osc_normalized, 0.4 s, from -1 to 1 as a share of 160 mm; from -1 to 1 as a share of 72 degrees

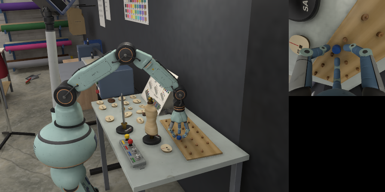R 546 -202 40, -1 0 -100, 100 0 -1, 40, tips 0 -28 146, 24 14 146, -24 15 146. Base. Camera -75 -1384 782, 32 88 -35, 93 -35 -5

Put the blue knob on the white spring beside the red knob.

[-0.001, -0.003, -0.075, 0.000, 0.000, 0.000, 0.44, 0.000, 0.000, 0.000, 0.000, 0.000, 0.000, 0.000, 0.000, 0.000, 0.000, 0.000, 0.000]
